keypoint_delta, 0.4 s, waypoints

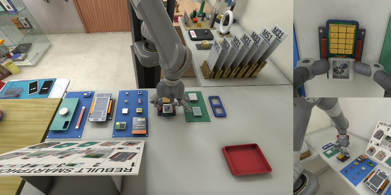R 82 543 351, 0 100 0, 100 0 0, 38, tips 0 -33 159, 30 106 172, 0 29 160, -30 106 172. Base. Camera 586, -3 80 60, 100 4 0

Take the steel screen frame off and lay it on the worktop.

R500496500515500500485500500t500513494i500503497m500481491r500503497 B500500500
